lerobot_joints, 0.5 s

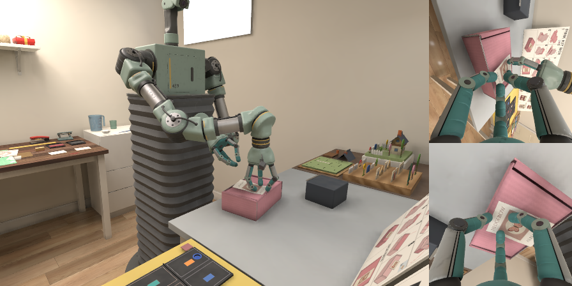R joints 51 3 -49 66 83 -119 -104, 550 -10 887, -2 11 -99, -99 -15 0, 34, tips 0 -25 147, 21 12 147, -22 13 147. L joints 16 11 -70 124 8 -125 -47, 402 18 936, 82 5 -57, 48 46 74, 14, tips 0 15 146, 13 -8 146, -13 -8 147. Torso joints 490. Base. Camera 1034 -722 1236, -69 69 -22, 70 71 1
{"right_j1.pos": 50.5, "right_j2.pos": 2.6, "right_j3.pos": -49.2, "right_j4.pos": 65.7, "right_j5.pos": 83.3, "right_j6.pos": -119.3, "right_j7.pos": -104.2, "right_grip.pos": 24, "right_thumb_x.pos": 0.0, "right_thumb_y.pos": -25.1, "right_thumb_z.pos": 146.9, "right_index_x.pos": 21.4, "right_index_y.pos": 12.3, "right_index_z.pos": 146.7, "right_middle_x.pos": -22.0, "right_middle_y.pos": 12.5, "right_middle_z.pos": 146.5, "left_j1.pos": 15.8, "left_j2.pos": 10.9, "left_j3.pos": -70.4, "left_j4.pos": 124.1, "left_j5.pos": 8.4, "left_j6.pos": -125.1, "left_j7.pos": -47.1, "left_grip.pos": 10, "left_thumb_x.pos": 0.0, "left_thumb_y.pos": 14.7, "left_thumb_z.pos": 146.3, "left_index_x.pos": 13.4, "left_index_y.pos": -7.6, "left_index_z.pos": 146.5, "left_middle_x.pos": -13.4, "left_middle_y.pos": -7.9, "left_middle_z.pos": 146.8, "t1.pos": 489.7, "forward.pos": 0.0, "left.pos": 0.0, "turn_left.pos": 0.0}

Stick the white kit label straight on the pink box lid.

{"right_j1.pos": 50.2, "right_j2.pos": 2.7, "right_j3.pos": -49.0, "right_j4.pos": 65.6, "right_j5.pos": 82.9, "right_j6.pos": -118.6, "right_j7.pos": -105.0, "right_grip.pos": 25, "right_thumb_x.pos": 0.0, "right_thumb_y.pos": -25.2, "right_thumb_z.pos": 146.8, "right_index_x.pos": 24.7, "right_index_y.pos": 11.8, "right_index_z.pos": 148.3, "right_middle_x.pos": -21.4, "right_middle_y.pos": 12.2, "right_middle_z.pos": 146.5, "left_j1.pos": 17.5, "left_j2.pos": -5.7, "left_j3.pos": -55.7, "left_j4.pos": 109.0, "left_j5.pos": 18.9, "left_j6.pos": -120.1, "left_j7.pos": -40.1, "left_grip.pos": 10, "left_thumb_x.pos": 0.0, "left_thumb_y.pos": 15.4, "left_thumb_z.pos": 146.8, "left_index_x.pos": 13.6, "left_index_y.pos": -7.7, "left_index_z.pos": 147.0, "left_middle_x.pos": -13.7, "left_middle_y.pos": -7.6, "left_middle_z.pos": 146.8, "t1.pos": 490.2, "forward.pos": 0.0, "left.pos": 0.0, "turn_left.pos": 0.0}
